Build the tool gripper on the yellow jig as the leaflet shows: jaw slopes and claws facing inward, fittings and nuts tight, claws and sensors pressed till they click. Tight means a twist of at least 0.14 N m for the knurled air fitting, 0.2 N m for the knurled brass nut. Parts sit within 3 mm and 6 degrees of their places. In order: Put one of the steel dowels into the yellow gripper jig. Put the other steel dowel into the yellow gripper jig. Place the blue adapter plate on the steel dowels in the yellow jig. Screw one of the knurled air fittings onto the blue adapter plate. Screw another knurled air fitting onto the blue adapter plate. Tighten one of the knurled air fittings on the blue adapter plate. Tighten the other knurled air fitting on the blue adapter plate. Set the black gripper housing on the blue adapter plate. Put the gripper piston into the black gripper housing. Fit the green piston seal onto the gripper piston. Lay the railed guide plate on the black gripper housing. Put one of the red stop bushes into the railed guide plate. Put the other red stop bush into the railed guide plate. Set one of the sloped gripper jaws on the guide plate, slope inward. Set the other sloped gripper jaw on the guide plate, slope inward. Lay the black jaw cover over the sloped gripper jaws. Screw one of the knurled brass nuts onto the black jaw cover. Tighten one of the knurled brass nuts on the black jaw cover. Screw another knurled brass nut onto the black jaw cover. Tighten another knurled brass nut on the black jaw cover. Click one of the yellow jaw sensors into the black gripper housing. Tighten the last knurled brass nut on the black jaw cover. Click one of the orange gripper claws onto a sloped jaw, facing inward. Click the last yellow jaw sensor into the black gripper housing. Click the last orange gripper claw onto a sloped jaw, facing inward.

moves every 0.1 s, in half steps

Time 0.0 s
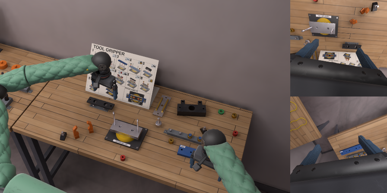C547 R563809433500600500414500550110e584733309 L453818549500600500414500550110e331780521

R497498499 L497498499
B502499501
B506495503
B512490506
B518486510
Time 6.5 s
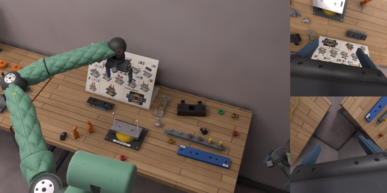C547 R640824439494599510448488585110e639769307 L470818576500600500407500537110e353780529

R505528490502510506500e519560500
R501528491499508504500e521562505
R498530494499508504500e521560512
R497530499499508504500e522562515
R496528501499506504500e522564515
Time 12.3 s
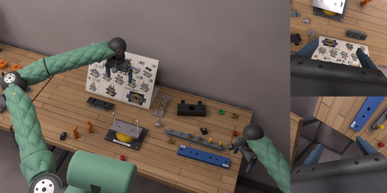C547 R614852474498600499462500593087e658804353 L470818576500600500407500536110e353780529

R427512570496508506460e505484609
R419512578498508507460e499486617
R423514574498508507466
R422514573498508507500
R421514575498508507500
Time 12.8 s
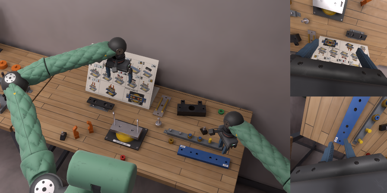C547 R594856494492600497469501595030e657801380 L470818576500600500407500537110e353781529

R421514575499508509500
R419514578499508509500e478504612
R423514574498508507500e472502612
R421514577500508506500e468504611
R423514574501510508500e464514606
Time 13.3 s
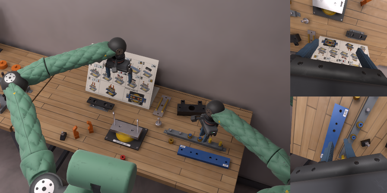C547 R574861514485599496476501597030e651801407 L469818576500600500407500537110e353780529

R421512575501510508500e464516600
R423514574499508509500e456516603
R424516574501508508500
R427528570500508506500
R437534563500508506500
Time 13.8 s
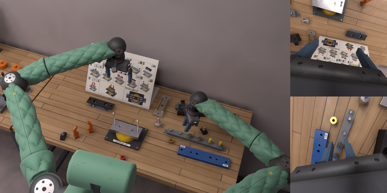C547 R554867534478597496484501599030e641804431 L469818576500600500407500537110e353781529

R460548538
R487550511
R503532497
R504508494
hold
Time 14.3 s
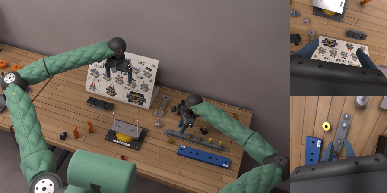C547 R551875537477597496485500599030e638810437 L469818576500600500407500537110e353780529

hold
hold
hold
R504498499
hold
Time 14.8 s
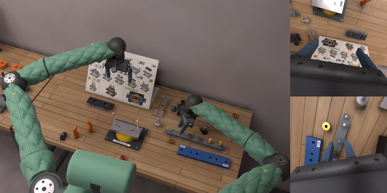C547 R551876538477597496485500599030e638810437 L469818576500600500407500537110e353781529

R503498497
hold
hold
hold
R499518498501500502500e494510508
R499538498
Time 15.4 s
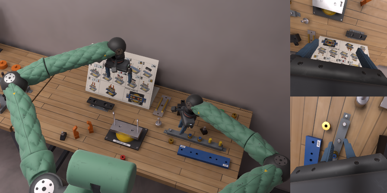C547 R551877538476597497485500599030e638810437 L469818576500600500407500537110e353780529

R499542498
R499530498
R501512497
hold
hold
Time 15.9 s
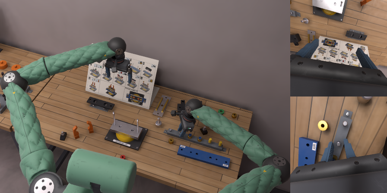C547 R551884538476597497485500599030e638813437 L469818576500600500407500537110e353780529

R499496498500500500470
hold
hold
hold
hold
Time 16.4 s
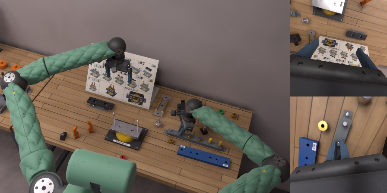C547 R551884538476597496485500599011e637813437 L469818576500600500407500537110e353780529

hold
R501494497 L502496499
R501476497 L505492509500492500500
R497456499 L512490521500484500500
R484438503 L518486534500476500500
R465434510 L522484543500470500500
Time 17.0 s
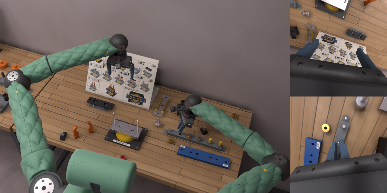C547 R549875538476597497485500599011e637810438 L472816582500600499403500524110e356779530

R437446525e461480557 L523482547502468499500e537500514
R410466534e445486577 L523482547502468499500e555494518
R395478540 L519484540503472501500
R396480537 L513486529501480502500
R394476531 L507488513502490499500
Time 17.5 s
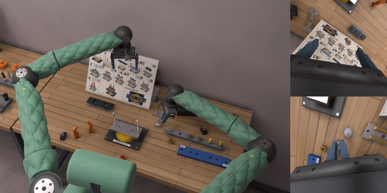C547 R525867548476597496485500599011e625805454 L476813593500600500400500500110e365776533

R395478521
R390478512e431492567 L502496495
R393478502
R395478493
R397480484
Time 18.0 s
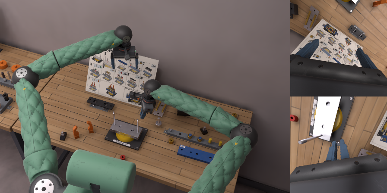C547 R496862550476597496485500599011e608802470 L476813593500600500400500500110e366777533

R396480476
R394480470
R396490469
R408506473
R443528484
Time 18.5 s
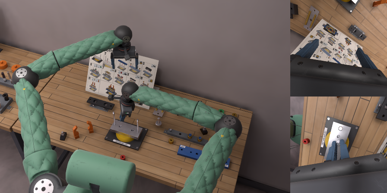C547 R469861543476597496485500599011e593800480 L476813593500600501400500500110e366777533

R480544492e481526513
R503532497e497522503
Re497518503
hold
hold
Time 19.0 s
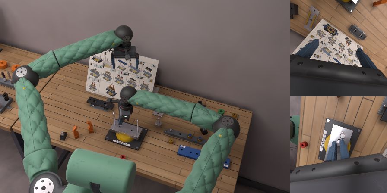C547 R469867543476597497485500599011e591803482 L477813593500600501400500500110e366776533

hold
hold
L503494497
L504494494
hold
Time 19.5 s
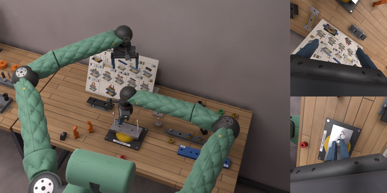C547 R469867543476597496485500599011e591803482 L477813593500600500400500500110e366776533

hold
hold
R499508498
R499518498 L501496497
R499518498
R501510497
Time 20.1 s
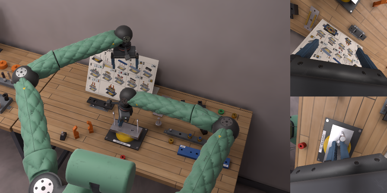C547 R469870543476597496485500599011e591805482 L477813593500600500400500500110e366776533

R501512496
R501514496
R501514497
R501510497
hold
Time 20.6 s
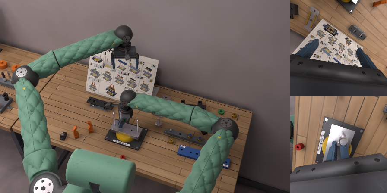C547 R469874543476597496485500599011e591807482 L477813593500600501400500500110e366776533

hold
R501500497500498500510
R501500497500498500509
hold
hold
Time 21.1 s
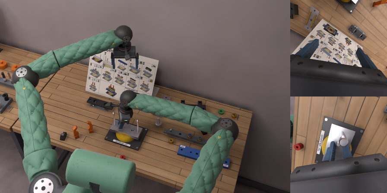C547 R469875543476597496484500599020e591807482 L477813593500600500400500500110e366776533

R499482498
R501458497
R514444510502502499500
R539448533501504497500
R568464535499506496500
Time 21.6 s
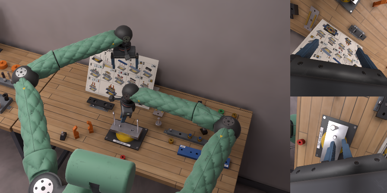C547 R474864547477597497486500599020e592802481 L477813593500600501400500500110e366776533

R592486514501508496500e545496471
R607500490502512495500e565494456 L511504490498498501460
R606504469502514493500 L527516475496496501460
R602504459500514494500 L543532461496496499460
R601504455500512494500 L557546450494494500460
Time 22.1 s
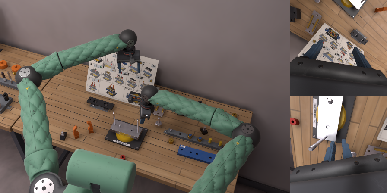C547 R501865543481598500498499600020e610799468 L483818587500600498400500497076e369777534

R600506452499512492540 L565556443492492501460e550522520
R599506450499512492540 L570558441491492499461
R596504449500512494540e560500436 L568556442493492498500
R598506448498512494540e559500432 L570558439493492498500
R598504448498514494529e554502432 L570556439491490499500
